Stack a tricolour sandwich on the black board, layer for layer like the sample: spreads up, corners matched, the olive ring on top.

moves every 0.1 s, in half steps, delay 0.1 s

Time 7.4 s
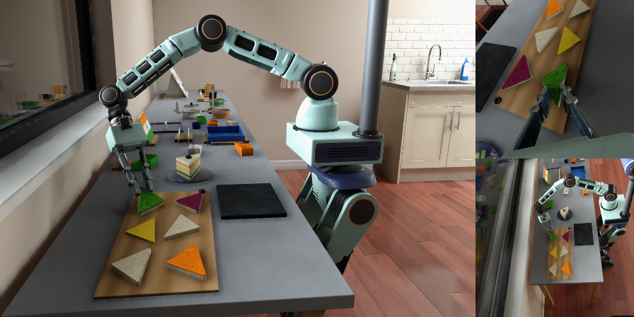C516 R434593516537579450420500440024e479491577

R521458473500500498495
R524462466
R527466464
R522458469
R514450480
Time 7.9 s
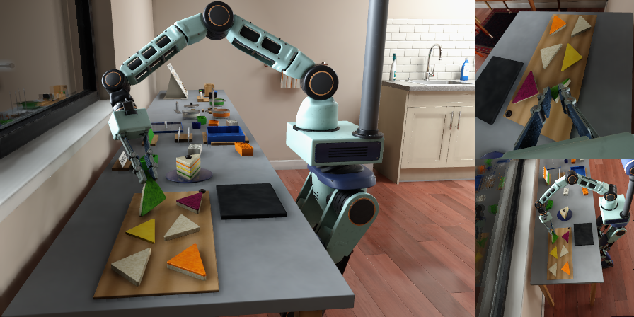C516 R440582508537578450420500440019e484482574

R508448487
R508454491
R505472495
hold
hold
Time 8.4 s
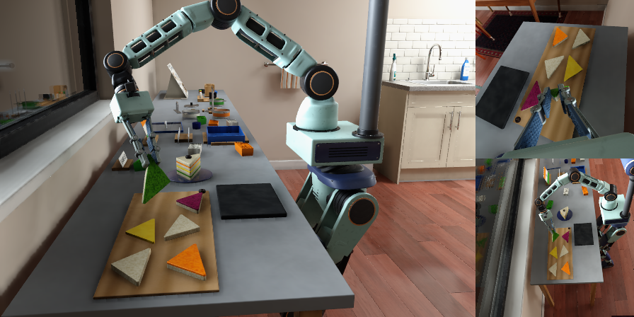C516 R443570504537579450420500440019e488475573

hold
hold
hold
hold
hold
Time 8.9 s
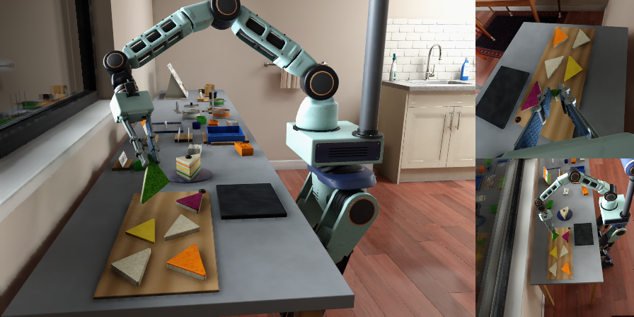C516 R443570504537578450420500440019e488476573

hold
hold
hold
hold
hold
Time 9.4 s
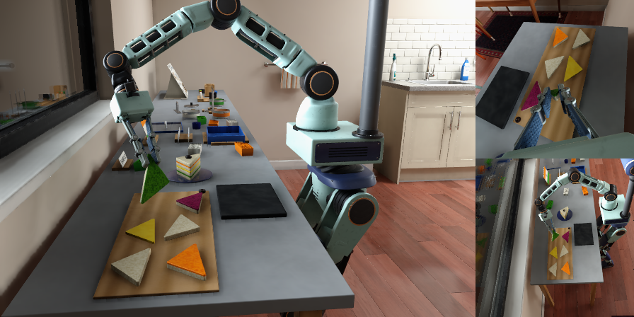C516 R443570504537578450420500440019e488476573

hold
hold
hold
hold
hold
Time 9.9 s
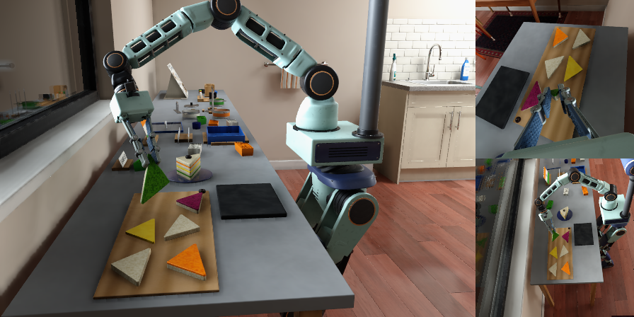C516 R443570504537578450420500440019e488476573

hold
hold
R513490498500490500500
R529480497500478500500
R539472495498470500500
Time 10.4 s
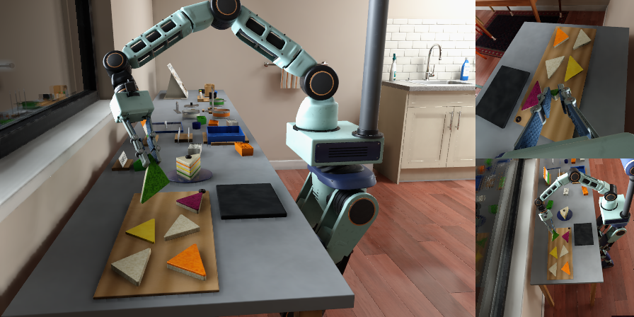C516 R444569504539578451422500438019e488475573

R545470498498464498500
R547472500498462498500
R547476500498462498500
R546480502498462498500
R544482506501460496500
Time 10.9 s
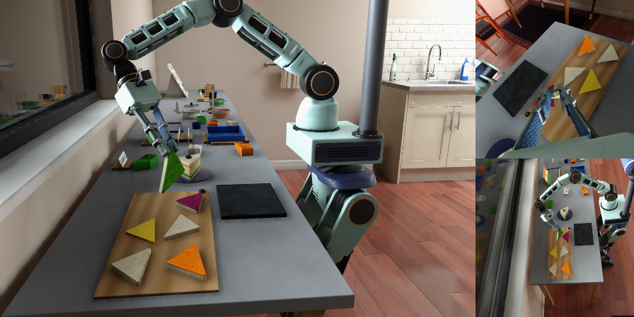C516 R456562504553577465446500416019e489474569

R543484508501460496500
R541488507500462498500
R541490509498462498500
R539490511501462496500
R536492514501462496500
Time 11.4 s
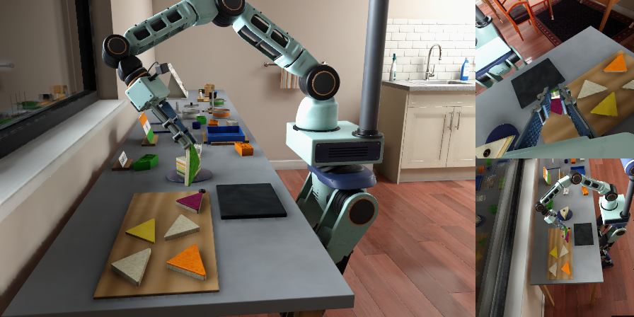C516 R467558506563576486479500402019e490474564

R534494514501462496500
R532496516501462496500e500504486
R532496516500462498500e502500488
R529496517500462498500
R529496517501462496500
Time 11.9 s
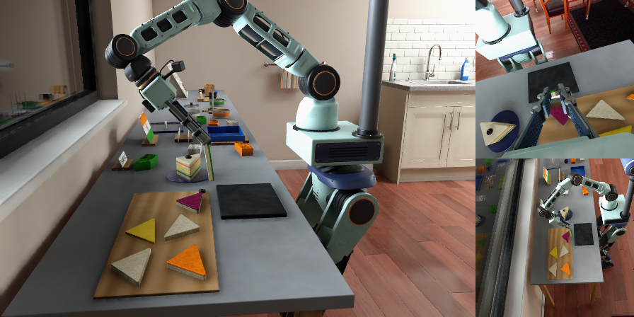C516 R477556510566574510516500401019e491474560

R526498517503462496500
R523500518502462498500
R523500518502462498500
R521500518501462496500
R517500517503462496500
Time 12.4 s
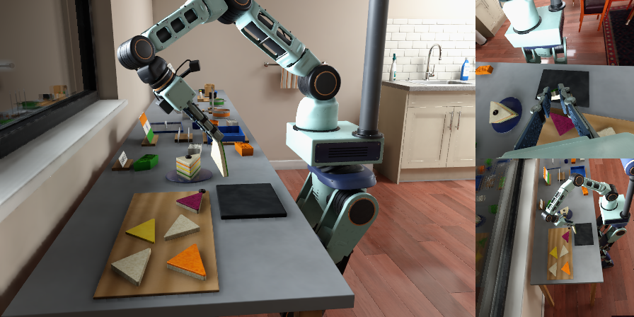C516 R484556515559573534550500413019e494472555

R517500517502462498500
R517498517502462498500
R517498517502462498500
R515500517502462498500
R514500515502462498500
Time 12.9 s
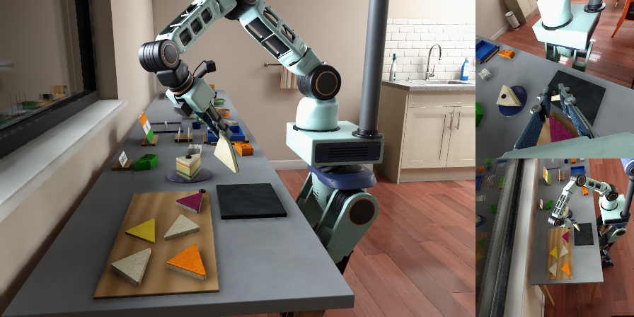C516 R489556520544571555577500437019e498469551

R512500514503462496500
R510500514502462498500e511490496
R510500512504464499500
R510502512504464499500
R510502510502462498500
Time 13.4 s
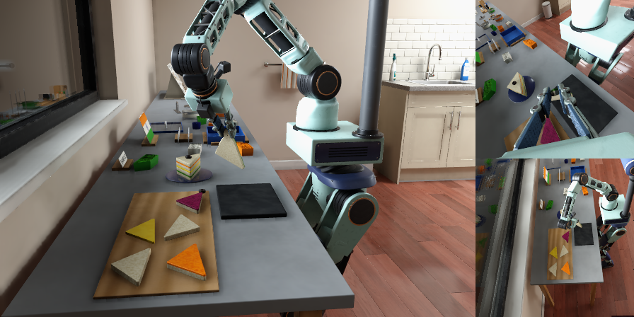C516 R492556524523569569595500468019e502465549

R508502510502462500500
R508504510504462501500
R507506507504462499500
R507506505502462498500
R508510503502462500500
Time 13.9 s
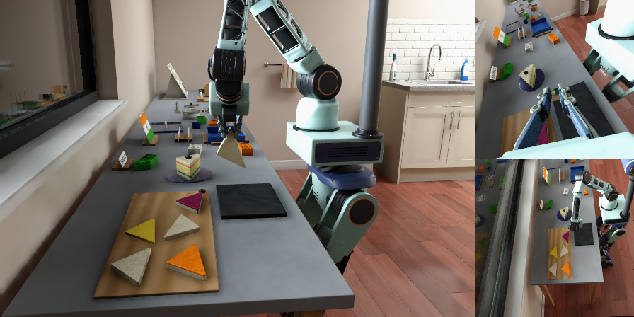C516 R494557527497567575600500504019e507461548

R510514504504462501500
R508518501504462501500
R508522501502464500500e509496495
R510526500502464500500e505500493
R509532497502462500500e504504487
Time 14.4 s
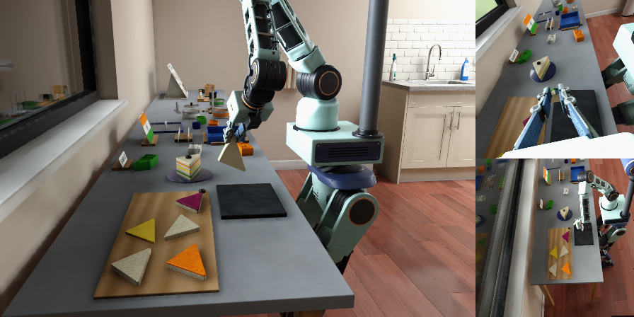C516 R497562528470565570592500539019e512459546

R509536495502464500500
R509534495502470500500
R507526497502478500500
R502514498500488500500
hold
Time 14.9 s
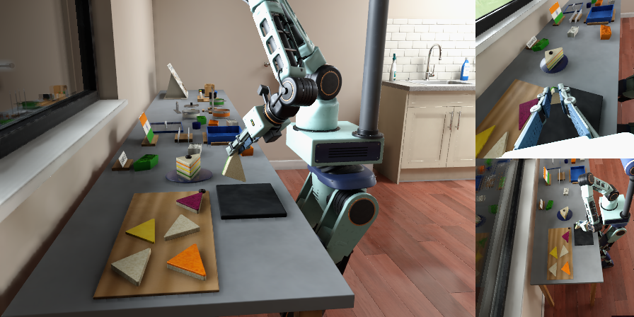C516 R499570527449563559576500565019e512461541

R500500500
hold
hold
R500500500500500500497
hold
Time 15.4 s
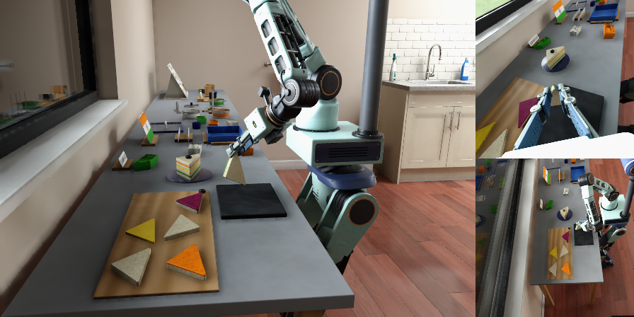C516 R499571527449563558575500566019e512461541

hold
hold
hold
hold
hold
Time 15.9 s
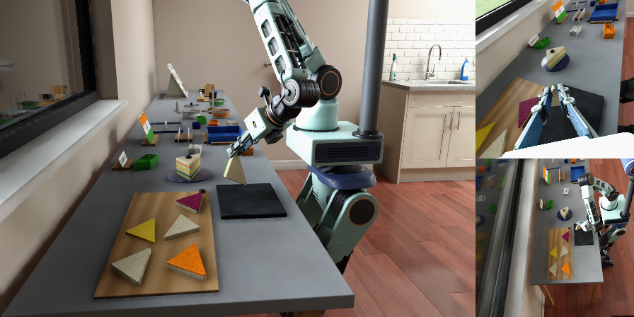C516 R499571527449563558575500566016e512461541

hold
R507522505
R513544506
R524538488
R536524468
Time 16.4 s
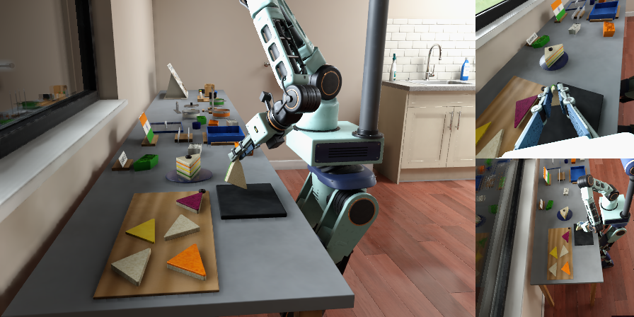C516 R500575528449563558575500566016e511464538

R542520457
R538524454e500536451
R534530457e500540453
R531536463e504542454
R528542468e504542454
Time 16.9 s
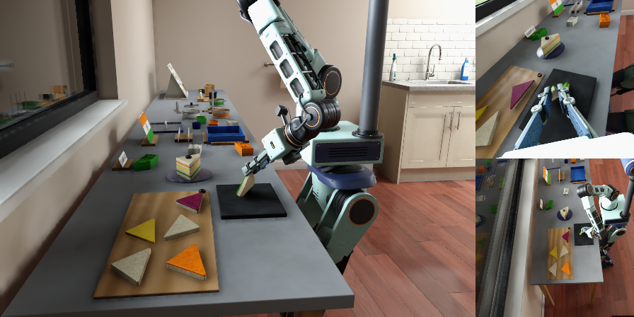C516 R510582517449563559575500566016e511473525

R523544474498500500500e503542460
R516542480
R511538486
R508532491
R505528495
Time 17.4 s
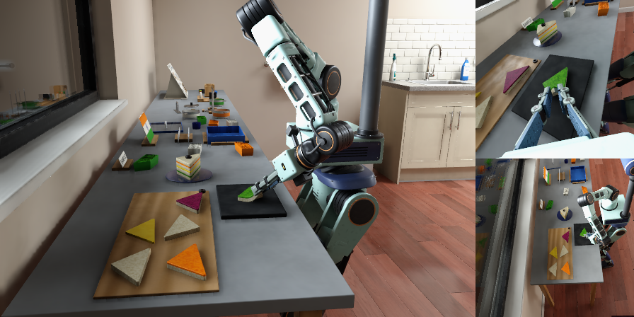C516 R516594511449563559575500566016e512484514

R502516498
R500506500
hold
hold
R500500500500500500536
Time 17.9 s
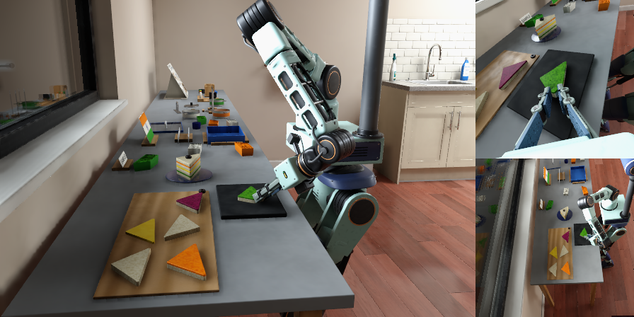C516 R517598510449563558575500566016e512487512

hold
hold
hold
hold
hold
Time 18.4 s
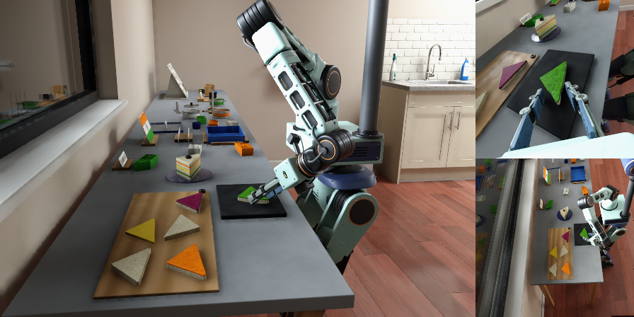C516 R517598510449563558575500566052e512487512

hold
hold
R502474498
R503446496
R507424495e509450530
R507410493e512444537
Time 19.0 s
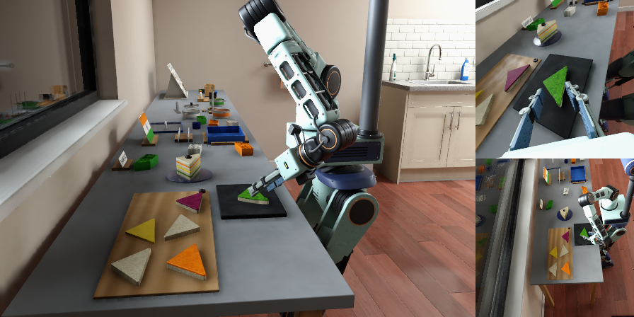C516 R517590510449563558575500566052e513483514

R508404491e517440540
R507406493e522446538
R505424495e519458530
R505446497e515472521
R502472498
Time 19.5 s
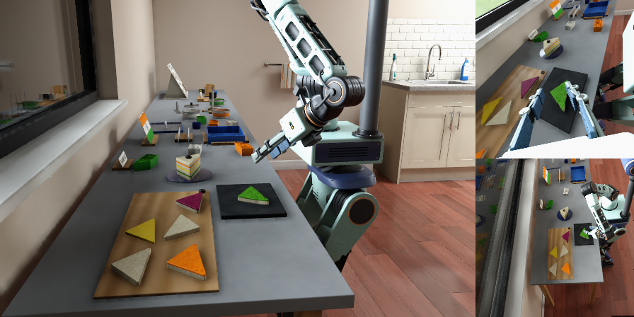C516 R519567508449564558575500566052e518468525

hold
hold
hold
B496502500
B487507500
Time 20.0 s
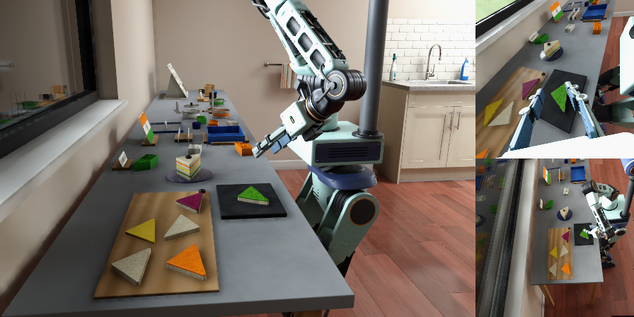C516 R519565508449563558575500566052e518466526

B474514500
B461521500
B453525500
B451527500
B453526500
